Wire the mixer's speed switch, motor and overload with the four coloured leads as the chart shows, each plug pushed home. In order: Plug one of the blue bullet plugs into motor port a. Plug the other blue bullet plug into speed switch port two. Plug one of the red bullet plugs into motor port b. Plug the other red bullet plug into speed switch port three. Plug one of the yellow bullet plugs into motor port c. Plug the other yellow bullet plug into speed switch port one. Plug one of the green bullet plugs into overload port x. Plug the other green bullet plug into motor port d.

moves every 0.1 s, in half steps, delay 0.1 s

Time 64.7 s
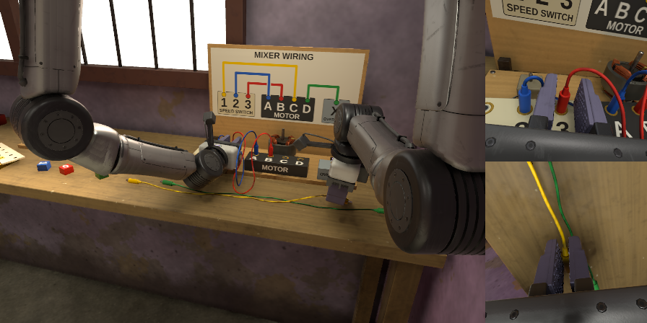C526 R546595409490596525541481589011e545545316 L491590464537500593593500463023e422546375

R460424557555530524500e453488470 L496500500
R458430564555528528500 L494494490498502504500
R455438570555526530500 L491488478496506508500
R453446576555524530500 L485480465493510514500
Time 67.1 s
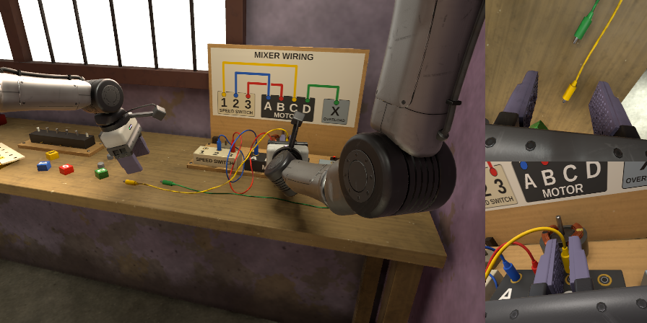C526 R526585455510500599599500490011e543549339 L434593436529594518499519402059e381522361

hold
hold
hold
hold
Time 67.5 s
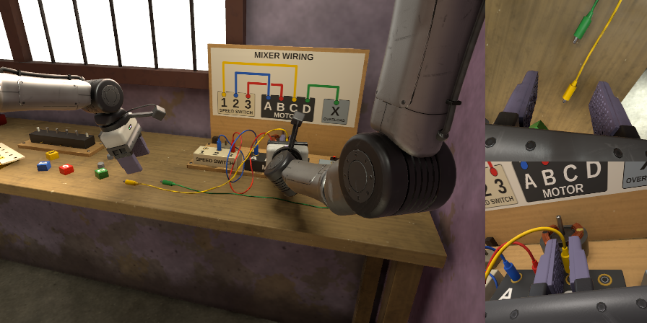C526 R526585455510500599599500490011e543549339 L434593436529594518500519402059e381522361

hold
R500506498
R500512498
R500512498
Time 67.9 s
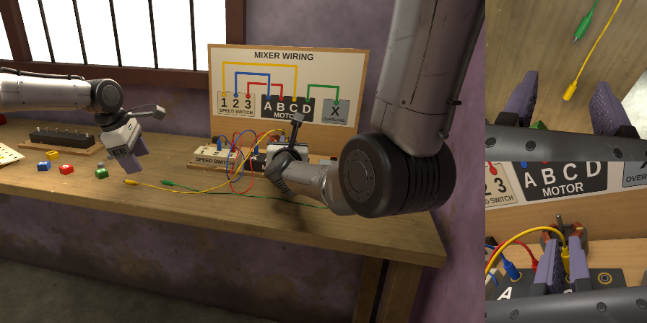C526 R526587455510500600600500490011e543549340 L434593436529594518500519402059e381522361

R500512500
R500510500
R500510500
R500510498
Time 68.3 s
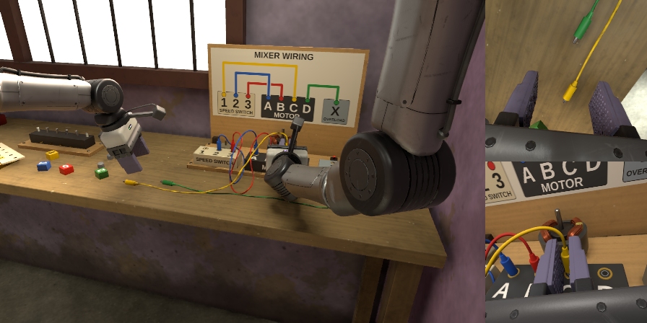C526 R525588455510499599599500490011e544549341 L434593436529594519500519402059e381522361

hold
hold
R500512496496500500500
R500518496
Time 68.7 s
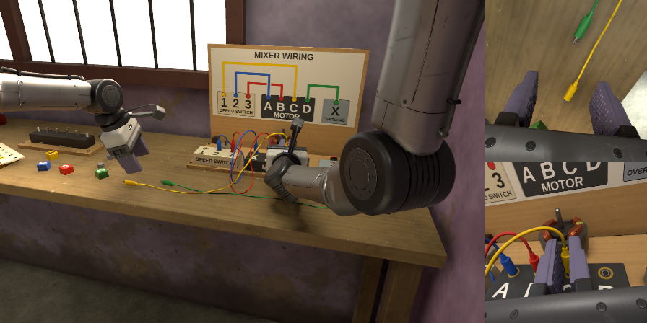C526 R525588455510499599599500490011e544549341 L434593436529594519500519402059e381522361

R500522494494500500500
R500526492
R500528492
R500524490492500500500
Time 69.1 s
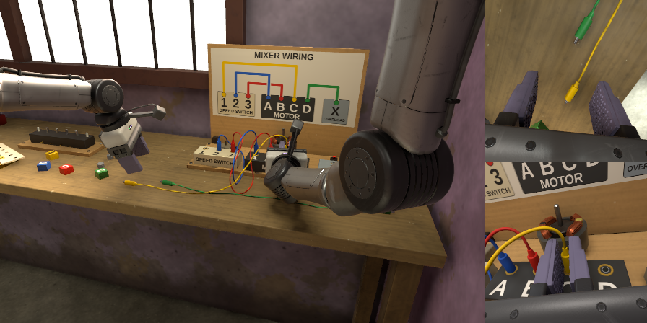C526 R525590455510499599599500490011e544549342 L434593436529594519500520402059e381522361

hold
hold
hold
hold
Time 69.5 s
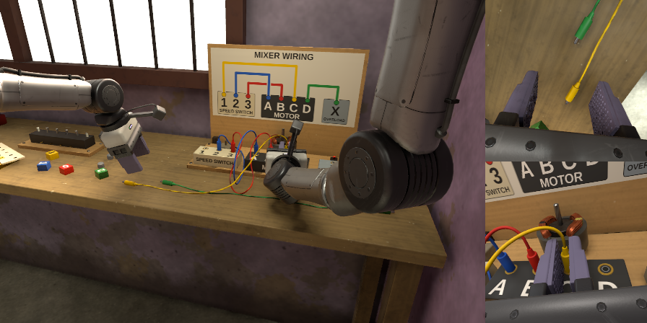C526 R525590455510499599599500490011e544549342 L434593436529594519500520402059e381522361

hold
hold
R500514492494500502500 L492508492496508512461
R500508496496500502500 L486516487491518522500
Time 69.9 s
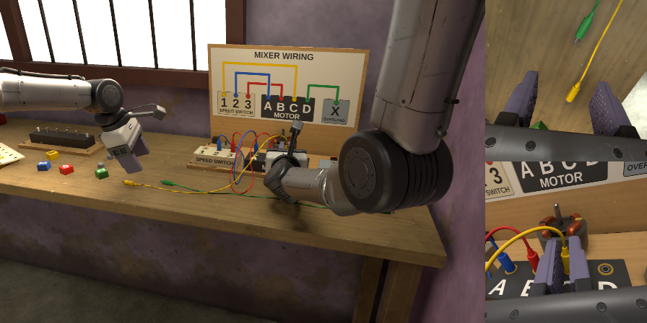C526 R525590455510499599599500490011e544549342 L433593435526595517497518402059e381523361

R500502498498500500500 L488520490489522524500
R500498500 L490524492489522524500
L492528494489522524500
L492528496489520524500
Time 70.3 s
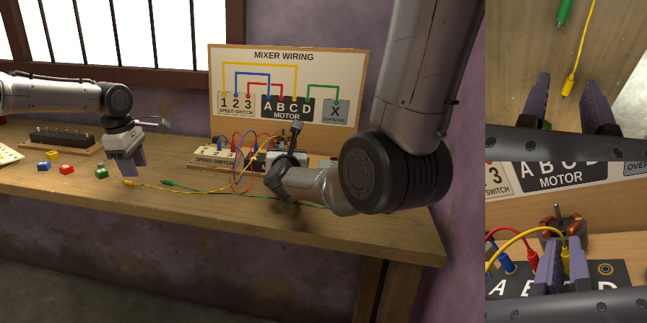C526 R525590455510500599599500490011e544549342 L431598434510599506478508403027e381525369

L494528498491516520500
L498526498493512514500
L500524498496508506500
L500522498
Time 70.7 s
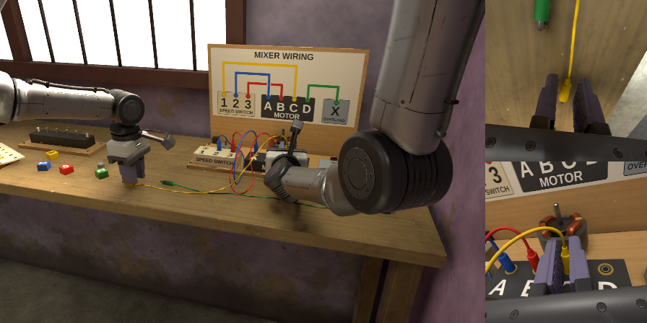C526 R525590455510500599599500490011e544549342 L430604433500600500468500405020e383528374

L500518498e502504506
L500516500e502502506
L500510502
L500508500
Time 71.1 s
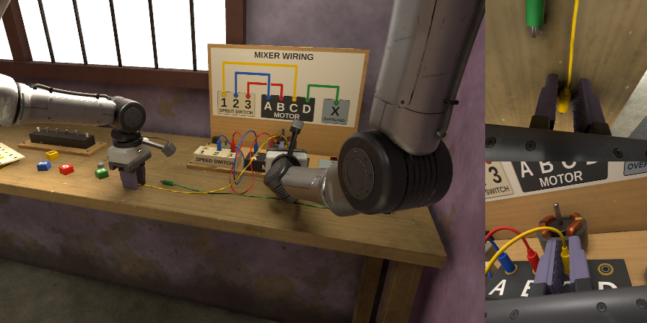C526 R525590455510500599599500490011e544549342 L430607433500600500468500405020e383528375

hold
L500504500500500500479
hold
hold
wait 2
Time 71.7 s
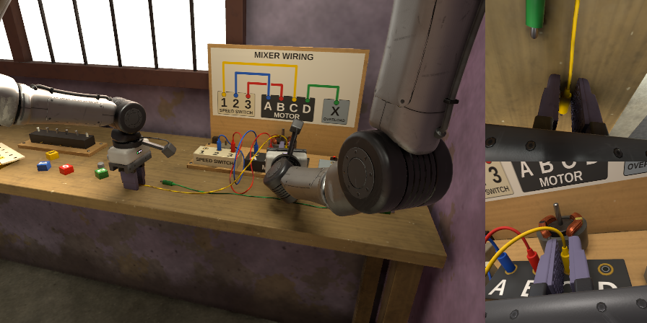C526 R525590455510500599599500490011e544549342 L430608433500600500468500405011e383529375

hold
hold
hold
R500500500
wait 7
R500500500500500500513 L504486502506492494500
L510466504513486484500
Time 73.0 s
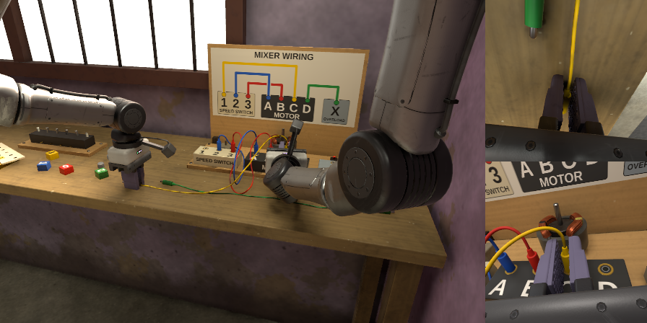C526 R525590455511500599599500489011e544549342 L430607433501600501468501405011e383528373

L518444509523480475500
L527430517531474467500
L539426523538472459500
R500498498 L547428530540472455500e516484435
